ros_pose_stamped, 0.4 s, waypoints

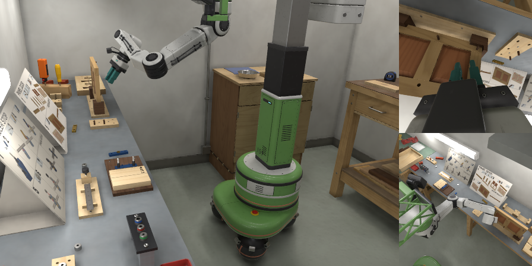R 813 -245 175, 56 -3 -83, -33 91 -26, 22. Base. Camera 1001 1582 622, -33 -86 -38, -94 35 4
pose: {position: {x: 0.8135, y: -0.2451, z: 0.1748}, orientation: {x: -0.203, y: 0.934, z: -0.079, w: 0.284}}
gripper: {position: 0.0216}
base: {forward: 0.0000, left: 0.0000, turn_left: 0.000}

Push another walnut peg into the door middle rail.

pose: {position: {x: 0.8385, y: -0.1195, z: 0.1318}, orientation: {x: -0.289, y: 0.952, z: -0.077, w: 0.069}}
